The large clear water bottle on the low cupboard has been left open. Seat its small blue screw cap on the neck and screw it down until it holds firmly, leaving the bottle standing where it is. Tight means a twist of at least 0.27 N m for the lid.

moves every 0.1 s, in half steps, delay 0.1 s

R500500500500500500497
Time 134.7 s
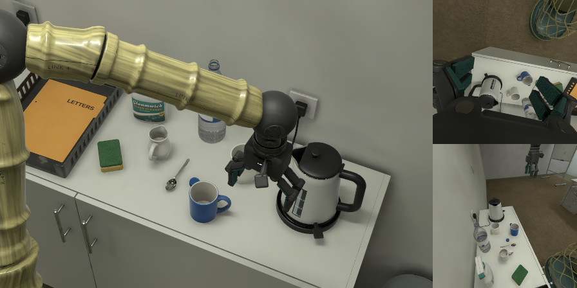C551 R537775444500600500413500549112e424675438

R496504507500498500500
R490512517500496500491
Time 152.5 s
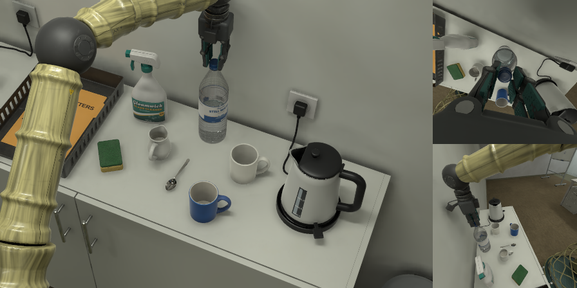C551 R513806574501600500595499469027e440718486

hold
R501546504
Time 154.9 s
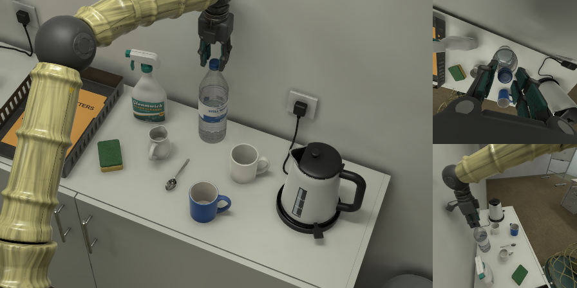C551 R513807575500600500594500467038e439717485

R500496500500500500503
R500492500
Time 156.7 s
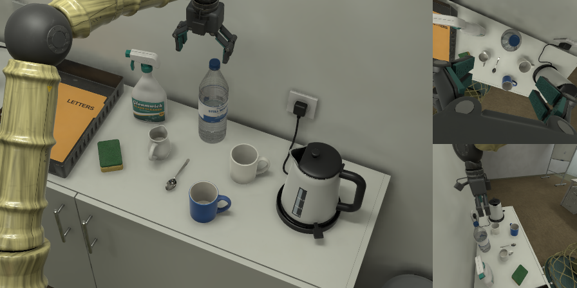C551 R506786559500600500594500467111e433697469

hold
R500498500
hold
R500498500
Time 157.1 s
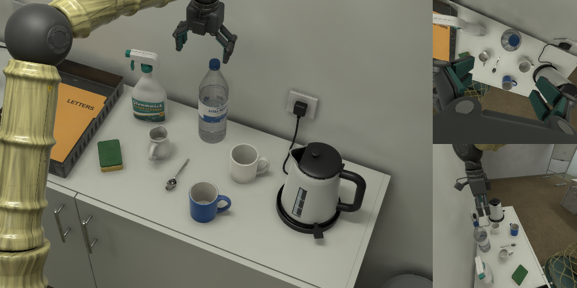C551 R506786559500600500594500467111e433697469

hold
hold
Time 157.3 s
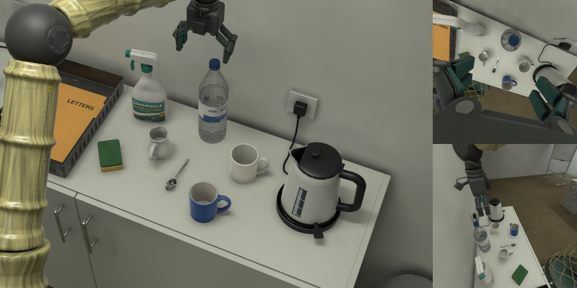C551 R506785559500600500594500467111e433697469

hold
hold
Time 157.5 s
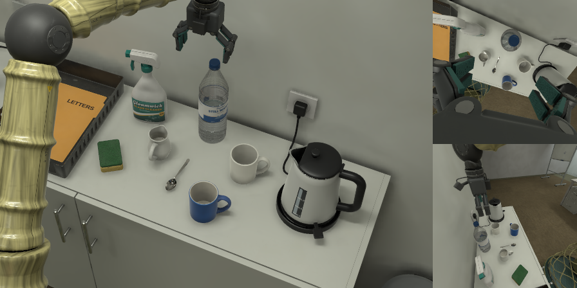C551 R506785559500600500594500467111e433697469

hold
hold
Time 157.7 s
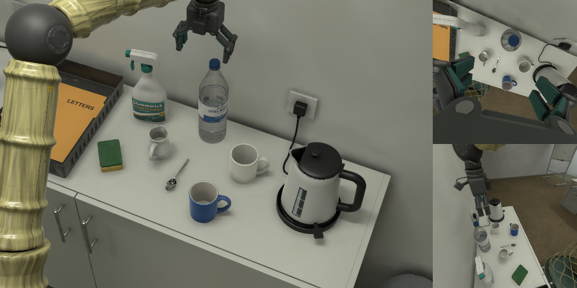C551 R506785559500600500594500467111e433697469

hold
hold
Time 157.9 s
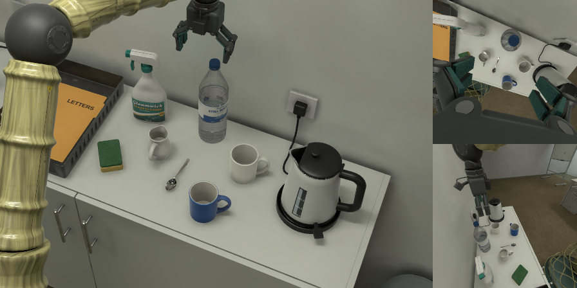C551 R506785559500600500594500467111e433697469

done
